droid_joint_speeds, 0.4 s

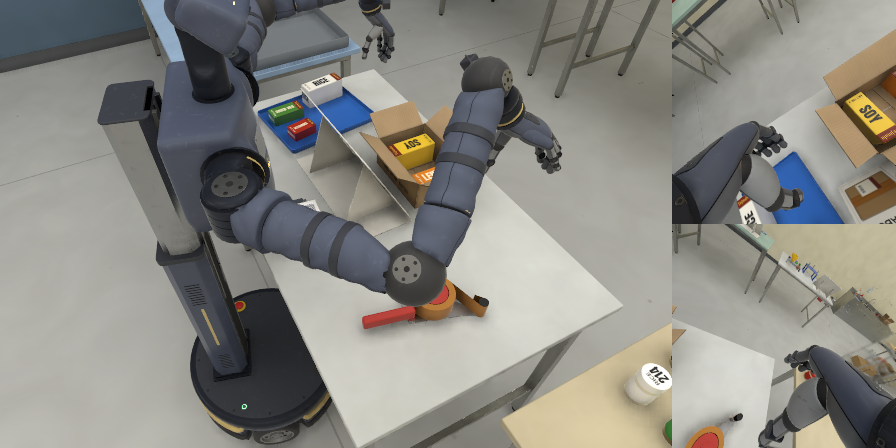R joints 93 43 -59 97 67 -98 46, 585 -217 445, 0 0 -100, 100 0 0, 96, tips 15 -12 123, 21 106 124, 4 106 125, -13 107 122, -28 104 102. L joints 90 77 -81 80 87 -83 22, 503 523 281, -34 -19 -92, -89 -26 38, 63, tips 15 -8 124, 21 -86 126, 4 -86 126, -13 -86 122, -28 -88 109. Torso joints 710. Base. Camera 154 -809 1024, 10 66 -75, 98 -18 -3

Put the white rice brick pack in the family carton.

[0.00, 0.00, 0.00, 0.00, 0.00, 0.00, 0.00, 0.00, 0.000, 0.000, 0.000, 0.000, 0.000, 0.000, 0.000, 0.000, 0.000, 0.000, 0.000, 0.000, 0.000, 0.000, 0.000, -0.06, 0.28, -0.01, -0.06, -0.60, -0.23, 1.01, 0.34, 0.000, 0.000, 0.000, 0.000, 0.000, 0.000, 0.000, 0.000, 0.000, 0.000, 0.000, 0.000, 0.000, 0.000, 0.000, 0.000, 0.000, 0.000, 0.000]
